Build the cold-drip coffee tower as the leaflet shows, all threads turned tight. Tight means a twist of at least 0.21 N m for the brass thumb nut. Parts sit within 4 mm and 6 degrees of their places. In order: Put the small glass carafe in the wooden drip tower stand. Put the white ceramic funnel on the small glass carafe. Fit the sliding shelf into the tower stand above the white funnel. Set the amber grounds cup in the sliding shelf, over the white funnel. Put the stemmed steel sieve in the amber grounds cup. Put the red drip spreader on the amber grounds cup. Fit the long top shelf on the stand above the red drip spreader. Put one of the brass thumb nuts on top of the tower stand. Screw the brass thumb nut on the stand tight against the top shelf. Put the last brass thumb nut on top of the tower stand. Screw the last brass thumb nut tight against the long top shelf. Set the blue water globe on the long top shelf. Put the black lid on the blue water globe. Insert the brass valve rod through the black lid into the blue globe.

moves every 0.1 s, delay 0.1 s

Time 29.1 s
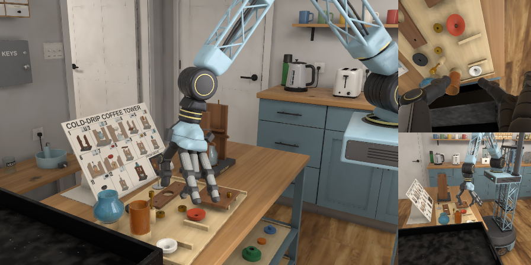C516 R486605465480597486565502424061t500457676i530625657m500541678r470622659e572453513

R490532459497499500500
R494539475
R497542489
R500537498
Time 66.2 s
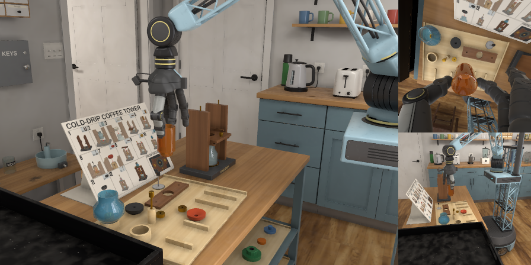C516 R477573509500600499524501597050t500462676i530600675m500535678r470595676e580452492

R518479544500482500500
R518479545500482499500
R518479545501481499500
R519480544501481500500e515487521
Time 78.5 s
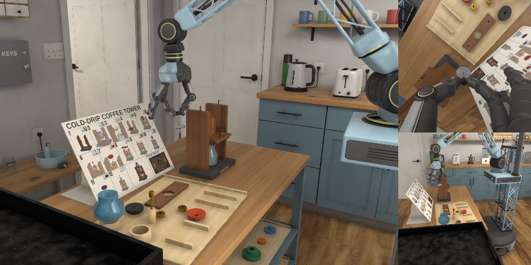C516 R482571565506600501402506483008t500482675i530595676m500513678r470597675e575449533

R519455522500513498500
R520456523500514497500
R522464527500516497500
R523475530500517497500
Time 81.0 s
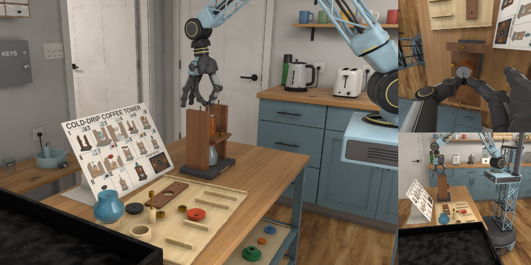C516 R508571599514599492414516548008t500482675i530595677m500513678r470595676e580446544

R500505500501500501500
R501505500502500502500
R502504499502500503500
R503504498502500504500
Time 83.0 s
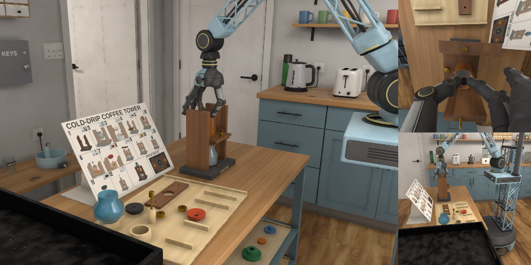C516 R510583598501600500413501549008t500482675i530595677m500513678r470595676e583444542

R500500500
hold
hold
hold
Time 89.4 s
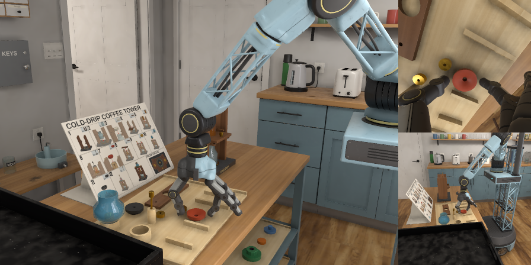C516 R500635492500600499600500498067t500454676i530624657m500544678r470624657e572479462

R500505500
R500500500
hold
hold
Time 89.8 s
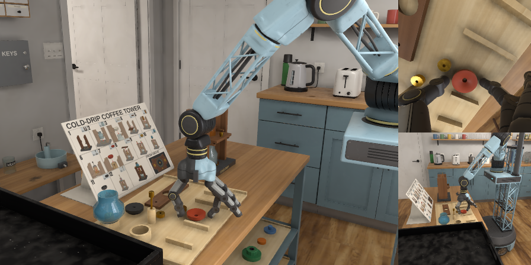C516 R500636492500600499600500498068t500454676i530624657m500544678r470624657e571480462

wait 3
Rt500501500
Rt500504500m500496500
Rt500505500m500495500
Rt500505500
Rt500505500m500495500
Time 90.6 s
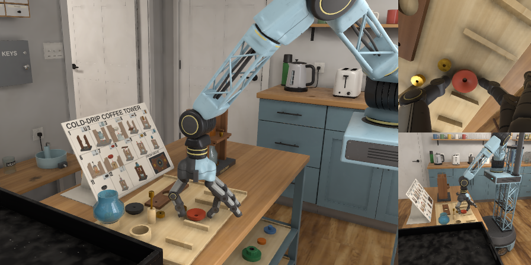C516 R500636492500600499600500498062t500457676i530624657m500542678r470624657e571479462

Rt500505500m500495500
Rt500505500m500495500
Rt500505500m500495500
Rt500502500m500497500
Rt500510497i500496504m500483496r500497503
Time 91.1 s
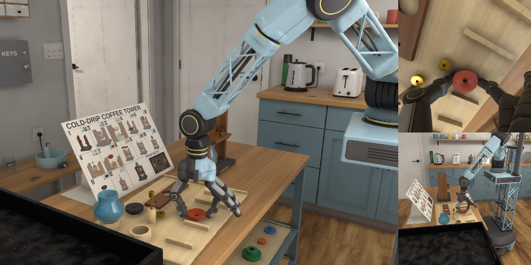C516 R500635492500600499600500498053t500461676i530624657m500538678r470624657e571479462

Rt500518495i500493506m500470491r500494505
Rt500523493i500493506m500464488r500493506
Ri500492506r500492506
Rt500524493i500492506m500464488r500492506
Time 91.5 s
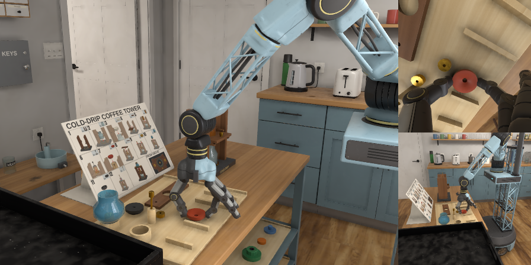C516 R500636492500600499600500498050t500463675i530618662m500536678r470619662e571479462

Ri500492506r500492506
Ri500492505r500492505
Ri500492505r500492505
R500499500i500492505r500492505
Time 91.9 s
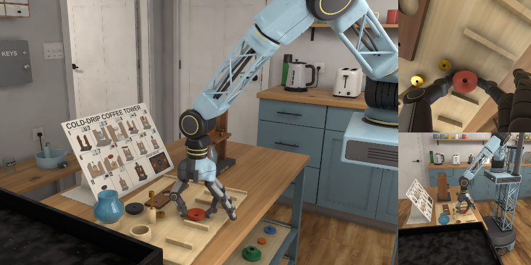C516 R500636492500600499600500498049t500463675i530609669m500536678r470609668e571479462

R500492500i500492505r500492505
R500482501i500492504r500492504
R502471508500494500500i500495502r500492504
R503464518500487500500
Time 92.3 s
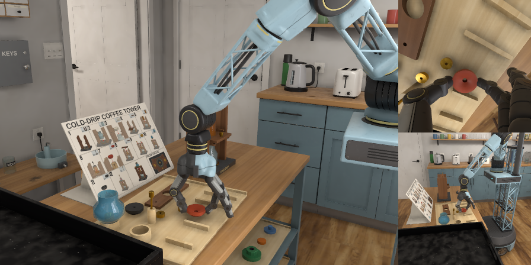C516 R500631492499600499600501499049t500463675i530599675m500536678r470600674e573477462

R503458528500481500500i500496501r500496502
R504456534500476500500
R505456537500474500500
R505456538500473499500
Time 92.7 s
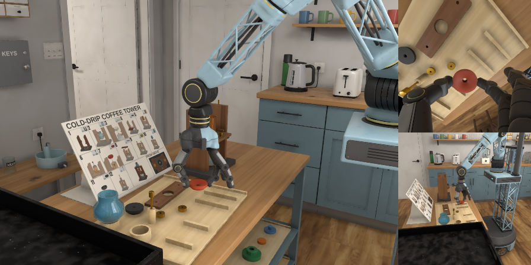C516 R502613504499600499596501529049t500463675i530594676m500536678r470595676e578464472

R505456537501473499500
R505457536501474500500
R505457536500474500500
R505456538500474499500
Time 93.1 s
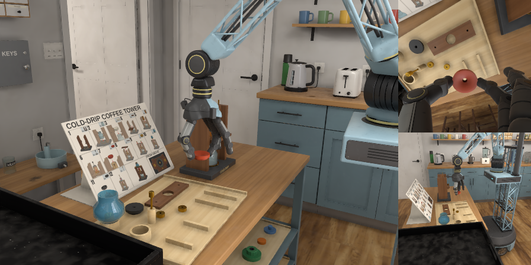C516 R503595520499600499578501563049t500463675i530594676m500536678r470595676e584451487

R505456538500474499500e519479528
R505457537500473500500
R505459538500472500500
R505461542501470500500
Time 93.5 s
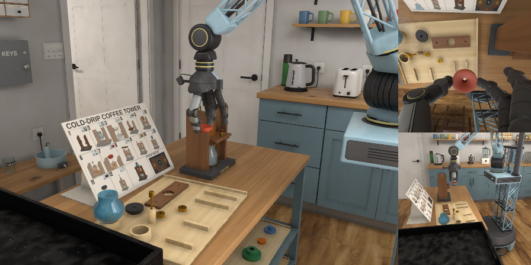C516 R505576536500600499547501588049t500463675i530594676m500536678r470595676e592441500

R506467546501468500500
R507475548500466499500
R507484550500465499500
R506491549500464500500
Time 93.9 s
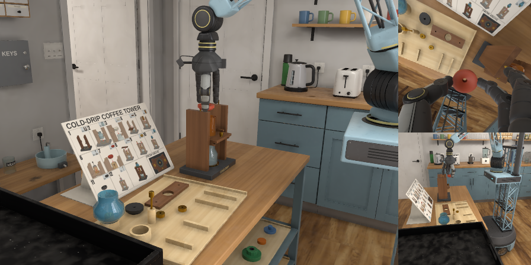C516 R507563555500600500500500600049t500463675i530594676m500536678r470595676e598435514

R507495549500464500500
R506497549500465500500
R506504548500466500500
R507515547501466500500
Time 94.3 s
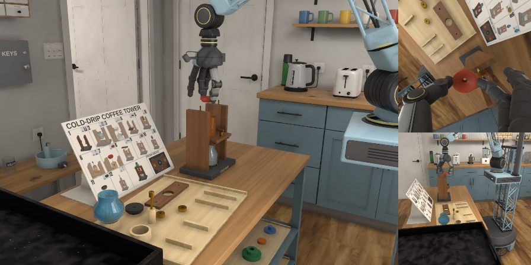C516 R509562576501600499450501587049t500463675i530594676m500536678r470595676e597435526

R506524543501469500500
R505530537500474501500e482512522
R504530529500480501500
R503523520501485500500
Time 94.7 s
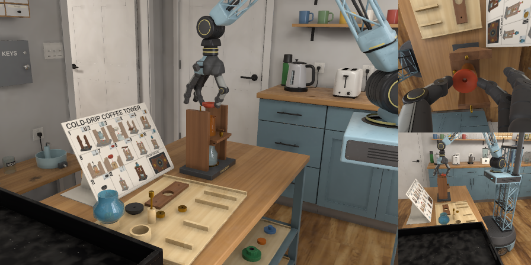C516 R511572593501600499419501559049t500463675i530594676m500536678r470595676e590439536

R502513512501491500500
R501505505
hold
hold
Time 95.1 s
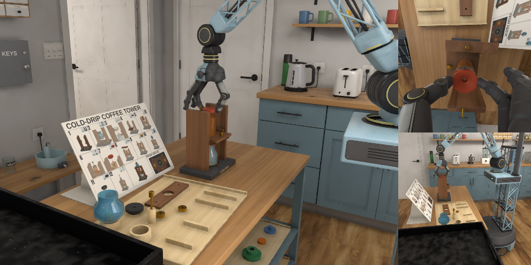C516 R511577598501600500413501549049t500463675i530594676m500536678r470595676e587442540

hold
R500501500
R500503499500499500500
R499505499
R499506499
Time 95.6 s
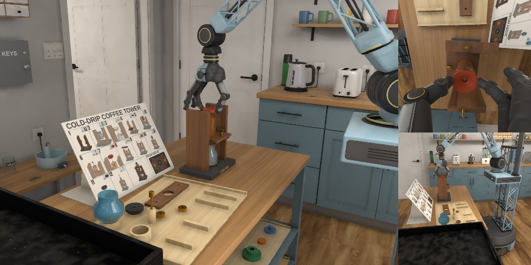C516 R511577598501600500413500549049t500463675i530594676m500536678r470595676e586442540

R500506500
R500506500
R500505500
R500505500
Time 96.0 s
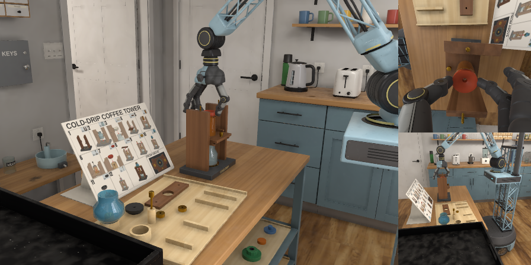C516 R511580597501600500413500548049t500463675i530594676m500536678r470595676e585443541

R501506500
R501506500
R500506500
R500508500
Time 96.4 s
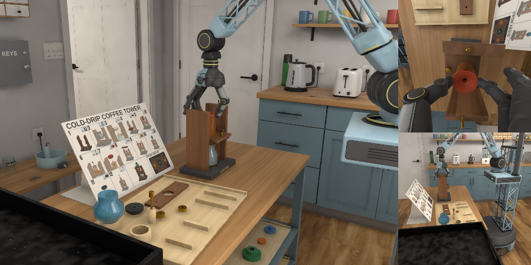C516 R511582597501600500413500549049t500463675i530594676m500536678r470595676e584443541

R500509500
R500510500
R500509500
R500500500
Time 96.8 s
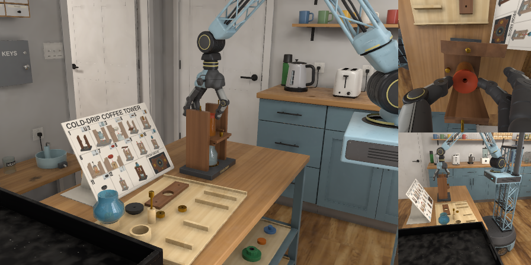C516 R511584597500600501413500549049t500464675i530594676m500536677r470595676e583444541

hold
hold
hold
hold
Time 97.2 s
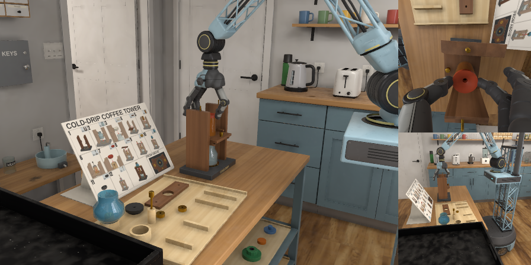C516 R511583597500600500413500549050t500463675i530594676m500536678r470595676e584444541

hold
Rt500518495m500472492
R500500500t500506499m500490498
Rt500499500m500500501
R500499500m500501500
Rt500499500
R500498500
R500491500t500497500i500502499m500502500r500502499
R500483500t500492500i500511495m500506500r500511494
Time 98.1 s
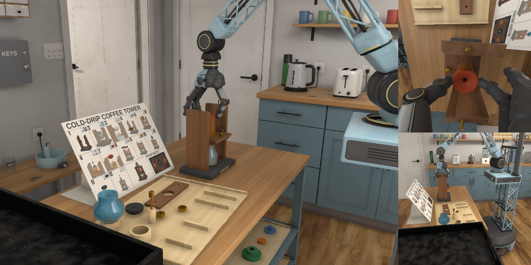C516 R511583597501600500413500549054t500461676i530594676m500539678r470595676e584443541

R501480500t500489500i500520489m500508500r500517491
R501483500t500493500m500506500r500517490
R500490500i500516490m500503500r500516489
R500497500i500512492r500514490
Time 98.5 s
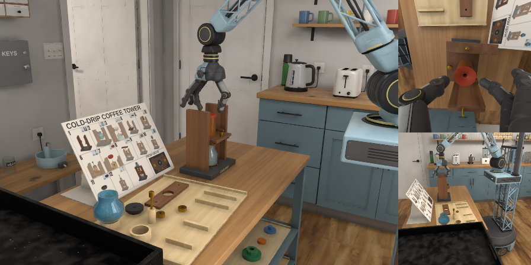C516 R511576597500600501413500549069t500453676i530610668m500545678r470610668e588441540

Ri500510492r500510492
Rr500506495
R500499499m500499500r500503497
R496495492t500501500i500505496
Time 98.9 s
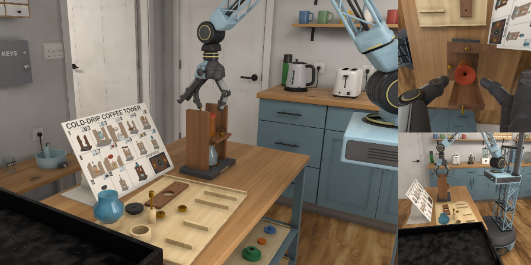C516 R511575597501600500413500549070t500453676i530621660m500546678r470622659e588441540

R491490484
R485484474500499500500i500503497
R480482466
R476489460500499500500
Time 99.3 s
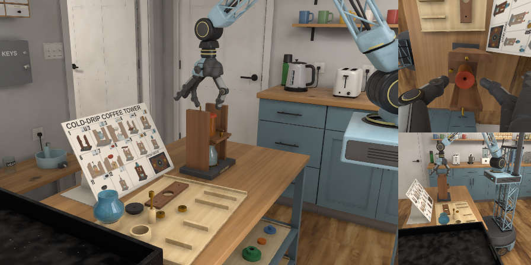C516 R508571591501600500412500548069t500453676i530625657m500545678r470624657e589440537

R475500457500499500500
R477516459
R479528463499499500500
R481537468e475516488
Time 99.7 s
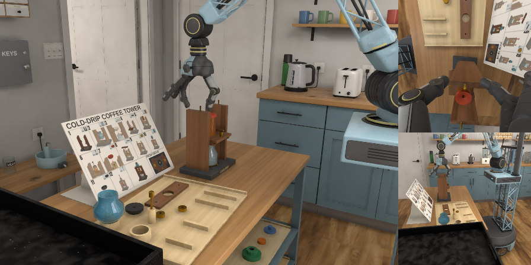C516 R498571574501600501412500547069t500453676i530625657m500545678r470625657e587441531

R482540470500499501500
R483540470500498501500
R484540471
R483540471
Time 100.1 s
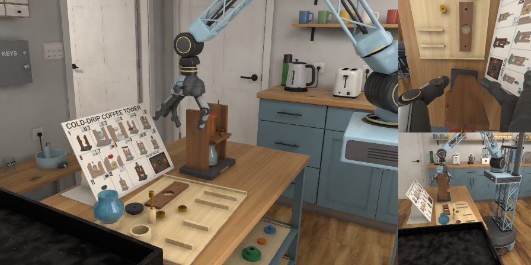C516 R491587560501600500411500545069t500453676i530625657m500545678r470625657e576448525

R483541471500499500500
R483540470
R483540471500499501500
R483540471
